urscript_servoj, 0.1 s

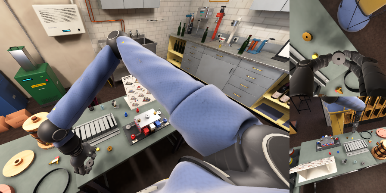R joints 99 0 -117 121 -63 -6 71, 464 139 68, 0 0 -100, -73 68 0, 27, tips 0 -25 176, 15 25 178, -15 25 177. Torso joints 793. Base. Camera 130 -42 776, 64 -37 -67, -49 -87 0
servoj([1.7209, -0.0056, -2.0364, 2.1153, -1.0968, -0.1085, 1.2439])
rq_move(210)
set_thumb([0.000, -0.025, 0.176])
set_index([0.015, 0.025, 0.178])
set_middle([-0.015, 0.025, 0.177])
set_torso([0.793])
set_base([0.000, 0.000, 0.0000])

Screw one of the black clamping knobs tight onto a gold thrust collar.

servoj([1.7645, 0.0720, -2.0583, 2.1790, -1.0740, -0.1041, 1.0689])
rq_move(235)
set_thumb([0.000, 0.004, 0.162])
set_index([0.015, -0.001, 0.168])
set_middle([-0.015, 0.002, 0.169])
set_torso([0.795])
set_base([0.000, 0.000, 0.0003])
